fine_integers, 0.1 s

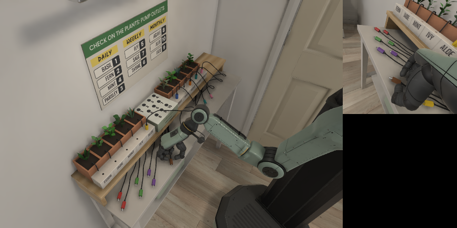R 419 -409 12, 10 18 -98, 87 -49 0, 13, tips 22 34 129, 23 79 131, 8 52 90, -14 49 80. Base. Camera 733 48 884, -39 -57 -72, -83 56 0
41944,-40892,1245,-26111,-15286,-2764,1275,2198,3392,12854,2302,7915,13099,781,5239,8951,-1370,4861,7970,0,0,0

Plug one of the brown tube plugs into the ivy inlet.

42108,-40988,446,-25975,-15415,-2720,1294,2201,3390,12853,2286,7808,13046,775,5251,8974,-1367,4861,7981,0,1,-1
